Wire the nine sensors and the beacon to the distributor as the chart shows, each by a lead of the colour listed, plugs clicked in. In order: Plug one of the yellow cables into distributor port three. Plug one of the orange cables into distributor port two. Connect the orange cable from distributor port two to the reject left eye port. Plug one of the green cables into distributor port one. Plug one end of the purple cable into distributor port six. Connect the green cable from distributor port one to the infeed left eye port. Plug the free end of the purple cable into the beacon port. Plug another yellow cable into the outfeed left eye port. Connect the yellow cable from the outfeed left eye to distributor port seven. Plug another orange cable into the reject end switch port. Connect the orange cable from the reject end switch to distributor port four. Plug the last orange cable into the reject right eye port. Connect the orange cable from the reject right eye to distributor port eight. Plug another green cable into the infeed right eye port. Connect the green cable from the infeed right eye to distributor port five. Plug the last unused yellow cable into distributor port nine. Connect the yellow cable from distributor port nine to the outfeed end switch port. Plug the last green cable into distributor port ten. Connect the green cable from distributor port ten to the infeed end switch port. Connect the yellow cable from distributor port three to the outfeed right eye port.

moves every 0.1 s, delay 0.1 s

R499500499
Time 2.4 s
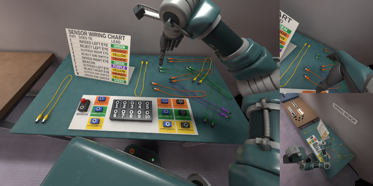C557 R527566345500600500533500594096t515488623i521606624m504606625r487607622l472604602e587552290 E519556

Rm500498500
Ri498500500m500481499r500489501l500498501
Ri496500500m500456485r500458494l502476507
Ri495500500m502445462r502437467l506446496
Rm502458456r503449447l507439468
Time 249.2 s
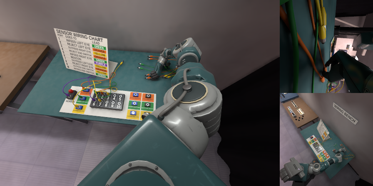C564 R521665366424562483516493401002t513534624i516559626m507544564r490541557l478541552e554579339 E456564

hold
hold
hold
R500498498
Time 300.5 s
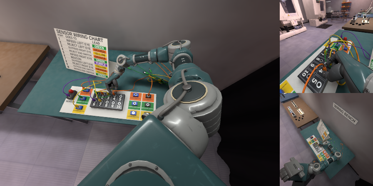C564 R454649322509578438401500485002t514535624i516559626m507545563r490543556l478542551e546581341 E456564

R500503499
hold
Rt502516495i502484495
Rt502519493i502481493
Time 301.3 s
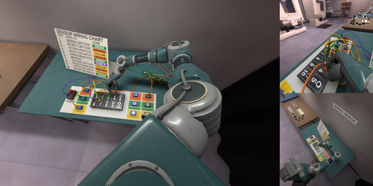C564 R454650322509578438401500485001t514535624i516558626m507545563r490543556l478542551e546582341 E456564

R500504499
R500506499t505533484
R500507499
R501508498
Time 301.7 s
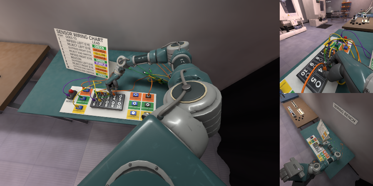C564 R454651323509577437401500485001t514536624i516559626m507545563r490543556l478542551e545582341 E456564

R502508498
R502509498
R501508498
hold
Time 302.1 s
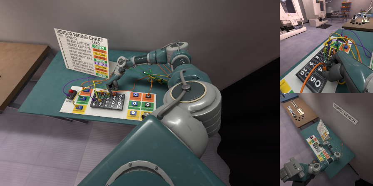C564 R454652323509577437401499485001t515536624i516558626m507545563r490543556l478542551e545583340 E456564

hold
R501504498
R501502498
R501499498
R500497498
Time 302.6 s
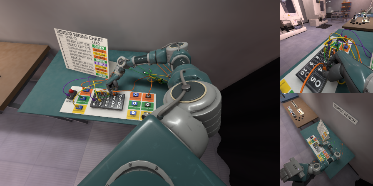C564 R454652323509577437401500485001t515536624i516558626m507545563r490543556l478542551e545583340 E456564

R500497498
R500496498t503527489i505472487
Rt503527488i505471486
Rt505531486i506468484
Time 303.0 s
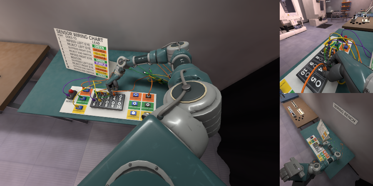C564 R454652322509578438401500485001t513536624i516559626m507545563r490543556l478542551e546583340 E456564

Rt506534483i507465481
hold
hold
Rt507533484i507466482
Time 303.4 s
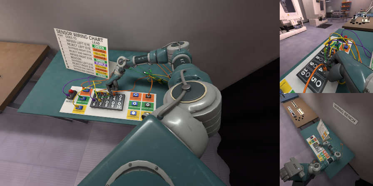C564 R454651322509578438401500485001t512536624i516558626m507545563r490543556l478542551e546582340 E456564

R499499499
R499500499
R500501499t503518494i503482493
R500500499t499500500i500500501
R500499499t500499500i500501500
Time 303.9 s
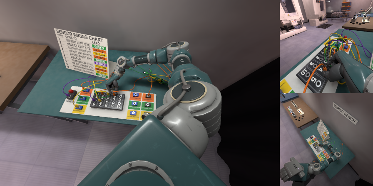C564 R454652322509578438401500485001t512535624i516559626m507545563r490543556l478542551e545583340 E456564

Rt500499500i500501500
Rt500499500i500501499
Rt500498499i500502499
Rt501493499i499507498m500499504r500498503l500498503
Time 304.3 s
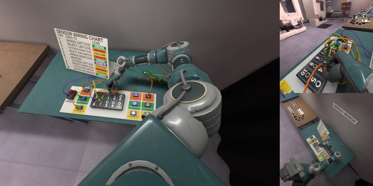C564 R454651322509578438401500485005t512533625i515561627m507545563r490543556l478542551e545583340 E456564

Rt502494500r500499503l500499503
Rt502497501i499504500m500499508r500498507l501498506
R501494504501500500500t502500500i500500501r500500504l500499504
R502484515503499501500i500498500r500499502l500500503
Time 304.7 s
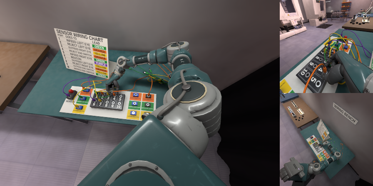C564 R454651322509578438401500485013t514527625i515567625m507543569r490541561l479540555e545583340 E456564

R507476529506498502500t501501500m500500502r500500502l500500502
R515473539510496503500m500500502
R522473544515494505500m500500502
R527476545517493506500m499500502r500500502l500500501
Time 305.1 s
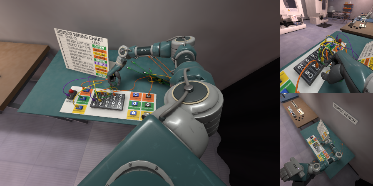C564 R459642337508585448402498481011t515528624i515565625m507543572r490541564l478540558e549577341 E456564

R530479544518493507500
R532481544519492509500
R534483544520491510500r500499501l501499501
R536485544521491510500m500501501
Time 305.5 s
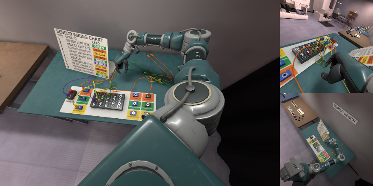C564 R472633358501597474405493468011t515528624i515565625m506543574r490541565l478540559e558569340 E456564

R537486543521492511500
R537487543521492512500
R537487544521491512500
R537488544522491512500
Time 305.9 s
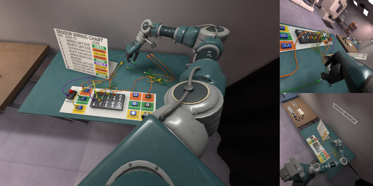C564 R487627379486599505412489454011t515528624i515566625m506544574r490540566l479539560e569564336 E456564

R536488543523493512500
R536488543524494513500
R536488543525496513500
R536489543525498512500
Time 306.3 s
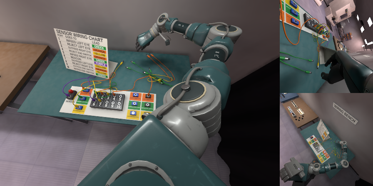C564 R503622401465587535419491442011t515528625i515566625m506544574r490540566l479539560e575561332 E456564

R534490541522500510500
R531491538518500507500
R526493533513500505500e485509508
R521494527508499503500
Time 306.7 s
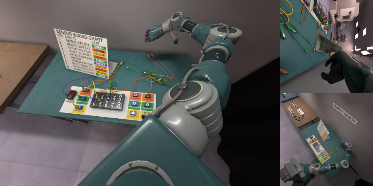C564 R517617420454567558420498440011t515528625i515566625m506544574r490540566l479539560e576562332 E456564

R514496517505499502500
R506499505
hold
hold
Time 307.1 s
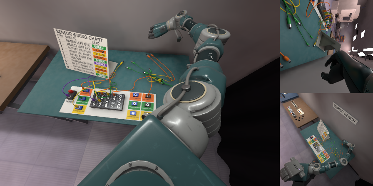C564 R522616426452563561421499439011t515528625i515566625m506544574r490540566l479539560e570565335 E456564

hold
R499499498
hold
R499502497e495506503
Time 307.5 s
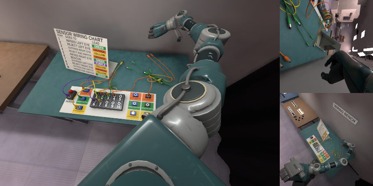C564 R522616427452563561421500439011t515528625i515566625m506544574r490540566l479539560e570565335 E456564

R500508497e495512502
R500515497e495517503
R500521498e494521503
R500521498e494522503
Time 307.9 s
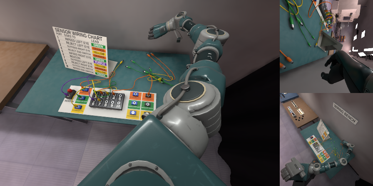C564 R522617426452563561421500439011t515528625i515566625m506544574r490540566l479539560e569565335 E456564

R500516498e496520502
R500517497e496521502
R500515497e496520502
R500515497e496519502
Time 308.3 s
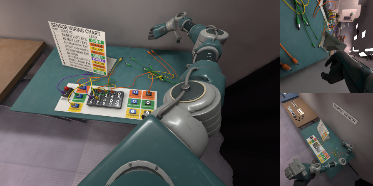C564 R522618426452563561421500439011t515528625i515566625m506544574r490540566l479539560e569565335 E456564

R500515498e496519502
R499517498e496521502
R500520498e496524502
R500521497e496525502
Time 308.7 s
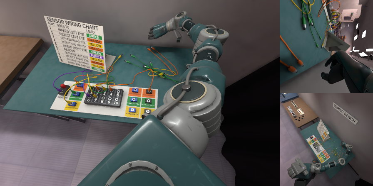C564 R522617427452563561421500439011t515528625i515566625m506544574r490540566l479539560e569564335 E456564

R500519497e496523502
R499518497e496522502
R499518497e496522503
R500518498e495522502
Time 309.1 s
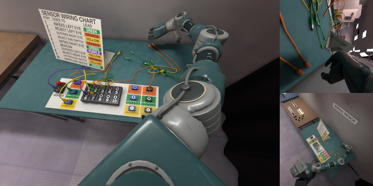C564 R522618427452563561421500439011t515528624i515566625m506544574r490540566l479539560e569565335 E456564

R500515498e496520502
R500510498e498516501
Re498509502
hold
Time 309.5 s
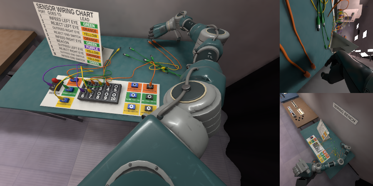C564 R522616427452563562421500439011t515528625i515566625m506544574r490540566l479539560e570564335 E456564

R499498497
hold
hold
hold
Re496507500
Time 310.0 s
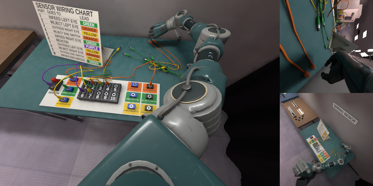C564 R522616427452563562421500439011t515528625i515566625m506544574r490540566l479539560e570564335 E456564

hold
Re495510501
hold
Re495511500
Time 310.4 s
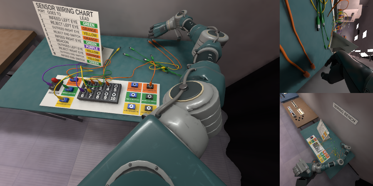C564 R522616427452563561421500439011t515528625i515566625m506544574r490540566l479539560e570567335 E456564

hold
R501504497499499500500e490513502
R502511498498498502500
R502521497497497503500
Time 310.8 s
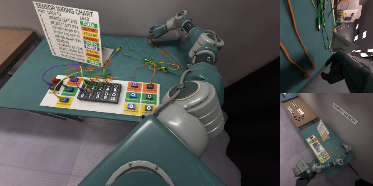C564 R522617427451563560422499438011t515528624i515566625m506544574r490540566l479539560e568570335 E456564

R502523498498497503500
R500521496499497502500
R498516494
R498509494
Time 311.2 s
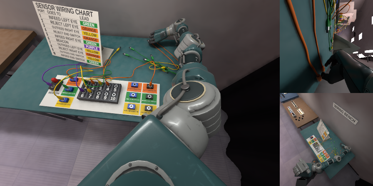C564 R523627426446563556425493435011t515528624i515566625m506544574r490540566l479539560e555575340 E456564

R500504494
R500501495
Rt504499500
Rt505498500
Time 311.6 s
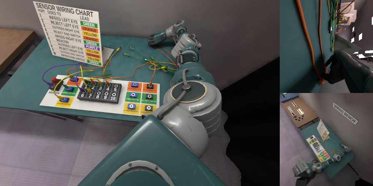C564 R523629426446562556425494435010t512529624i515566625m506544574r490540566l479539560e551576341 E456564

Rt506498500
Rt506498501
Rt507498501
Rt505501501i501498500
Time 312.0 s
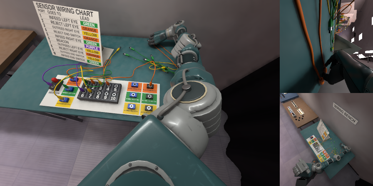C564 R523629426446562556425494434010t512529624i515566625m506544574r490540566l479539560e551576341 E456564

Rt504499500i500500501
Rt503503500i500497500
Rt503504500i500495500
Ri501494500
Rt503504501i501494500
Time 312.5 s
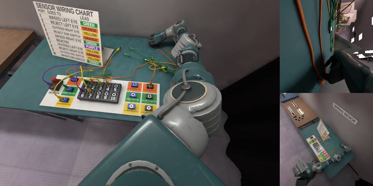C564 R523629426446562556425494435008t512530624i515564626m506544574r490540566l479539560e551576341 E456564

Rt503504500i501492499
Rt502505500i501491499
Rt503506500i501493500
Rt503505499i501493498m500500499
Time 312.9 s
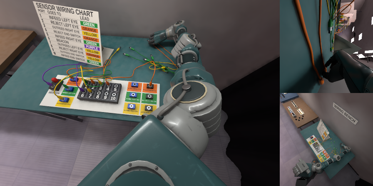C564 R523629426446562556425494435003t513533625i515560627m506544575r490540566l479539560e551576341 E456564

R500498497t503510497i502489496m500500497r500500498l500500498e488496505
R500495498t504514495i503485493r500500497l501500497e490495505
R499489498t503514495m500500497e512499497
R500484496t502511496i502490496m500500497r500500497l501500497
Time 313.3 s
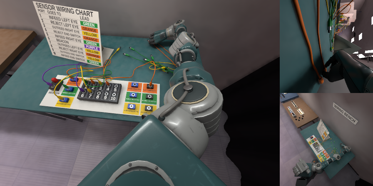C564 R523628427446563556425494435002t514534625i516558626m506544572r490540564l479539558e549574342 E456564

Rt501511497m500500497r500500497
Rt501508498i501492498m500500497l500500497
R498498496t501506498i500494498m500500497r500500497
Rm500500497r500501498l500501498
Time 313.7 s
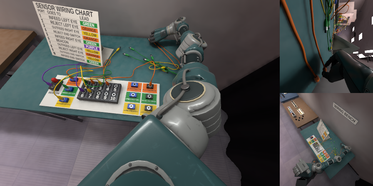C564 R523624427446563556425494435003t514534624i516559626m506544568r491540561l479539554e556574340 E456564

hold
Rr499502499l500501500
Rt501508498i501493498l500501500
Rt502512497i502489497m500500499
R499498496t502514496i502487496m500500498r500501498l500501499
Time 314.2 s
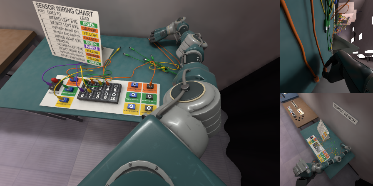C564 R523624427446563556425494435003t514533624i516558626m506544566r490541559l479540553e556574339 E456564

R499491496500501500500l500501498
R499480495500502500500m500501498r500501498
R499468493503502502500
R497460492508501506500t502515495i503485494
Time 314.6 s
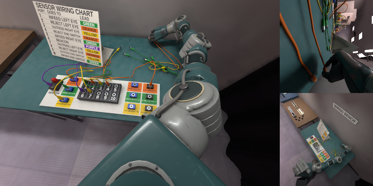C564 R523621426447563557424494436002t514534624i516558626m506545564r490542557l478541552e562573337 E456564

R494457491512500509500t502518494i503483493
R492457489514500510500t502521493i503480492m500500499
R491458488514500510500t503523491i504478490
R491458488515500510500t504526490i505476489
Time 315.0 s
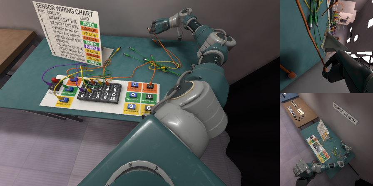C564 R520603424442547566423495436002t513534624i516558625m506545563r490543556l478542551e577566330 E456564

R491458489515500511500t504526489i505475488r500501499
R490458488514500511500t504525490i505476489
R490458488514500510500t504526489i505475488
R491458488514500510500t503518494i503482493
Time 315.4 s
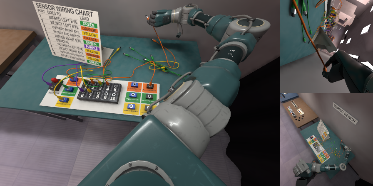C564 R515584420437523574424498435002t513534624i516558625m506545563r490543556l478542551e585550325 E456564

R492458488514499510500t503512497i502488496
R492458488514498510500
R492458489515498510500t503513496
R492458490515498510500
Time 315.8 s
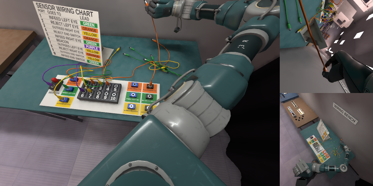C564 R512565416435498576424501435003t513534624i516558626m506545563r490543556l478542551e587538323 E456564

R492459490515497510500
R492458490515497509500
R493458490513497508500
R493458490510497507500
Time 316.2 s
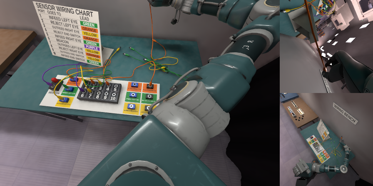C564 R508546413434473570426505433003t513534624i516558626m506545563r490543556l478542551e588537321 E456564

R493457490508497506500
R494457490508496506500
R494457490508496506500
R494458490508497507500
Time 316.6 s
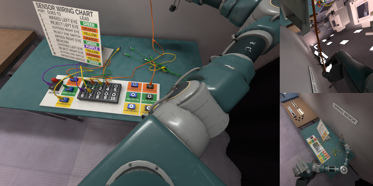C564 R505527409434457562429507430003t513534624i516558626m506545563r490543556l478542551e588539321 E456564

R494457489508498507500
R494457489507498507500
R494458489506499507500i502487495
R495459489505501507500t503516495i503484494
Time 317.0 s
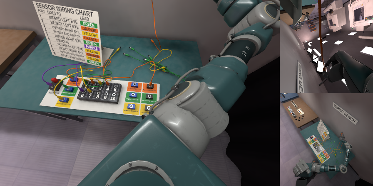C564 R502508405437444554431509428003t513534624i516558626m506545563r490543556l478542551e586545324 E456564

R495456488504503505500t503519493i503482492
R494454487502505503500t502515495i502486495
R494455487500506501500
R494456487499506500500t503518494i503483494
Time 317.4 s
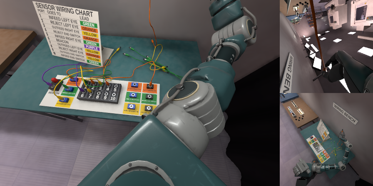C564 R500489401444437553428507431002t513534624i516558625m506545563r490543556l478542551e581555329 E456564

R494456488498506499500t504520493i504480492
R493456488498506499500t504523491i504478490
R494454488499506500500t504525490i503475489
R495454487499504499500t505527489i501474487
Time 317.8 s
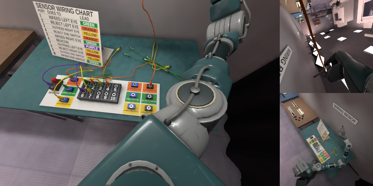C564 R497470397448439559422506438001t512535624i520557626m506545563r490543556l478542551e574552334 E456564

R496455488499503499500t508526489
R495455488
R495456488t510523491i503478490
R495459488500500500500t509520492i502480491
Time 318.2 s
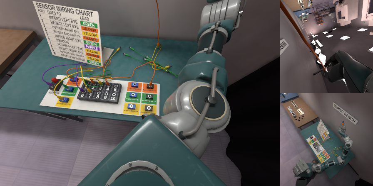C564 R495451393450440563419506442001t510535624i517557626m506545563r490543556l478542551e564543340 E456564

R496465490t508517495i502484494
R497472492t505513496i502489496
R499483494
Rt502514496
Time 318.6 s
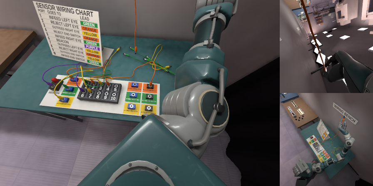C564 R493435389450440563419506441003t515534624i516558626m506545562r490543556l478542551e555532342 E456564

Rt501513496
hold
hold
hold
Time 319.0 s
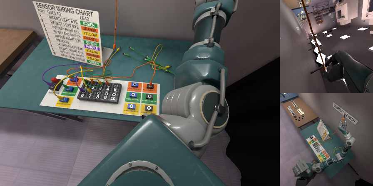C564 R493434389450440563419506442003t515534624i516559626m506545563r490543556l478542551e554531342 E456564

R499499497
R499499496
hold
hold
